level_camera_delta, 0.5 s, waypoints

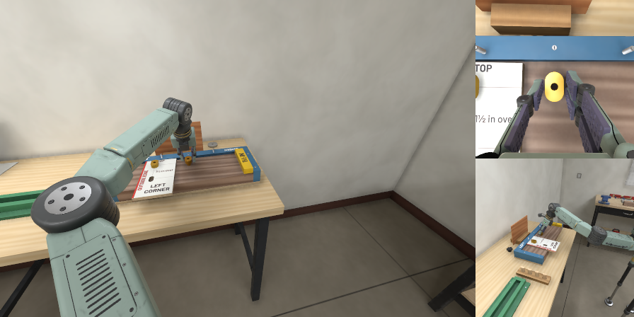R -209 396 673, -9 91 41, 97 0 22, 33. Base. Camera 491, 0 52 86, 100 0 0

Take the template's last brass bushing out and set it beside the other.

R500495500500500500513
